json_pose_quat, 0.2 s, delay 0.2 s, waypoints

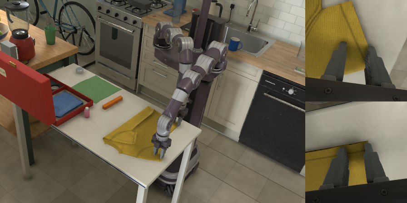R 309 146 814, 0 -1 -100, 0 100 -1, 28. L 607 225 815, 1 0 -100, -1 100 0, 32. Base. Camera 1722 818 2048, -70 -43 -58, -59 80 12
{"right": {"position": [0.309, 0.146, 0.814], "rotation": [0.001, -0.002, 1.000, -0.003], "gripper": 0.028}, "left": {"position": [0.607, 0.225, 0.815], "rotation": [0.003, -0.003, 1.000, 0.000], "gripper": 0.032}, "base": [0.000, 0.000, 0.000]}

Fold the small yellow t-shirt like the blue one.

{"right": {"position": [0.308, 0.145, 0.812], "rotation": [0.001, -0.002, 1.000, -0.001]}, "left": {"position": [0.607, 0.225, 0.811], "rotation": [0.009, 0.001, 1.000, 0.001]}}
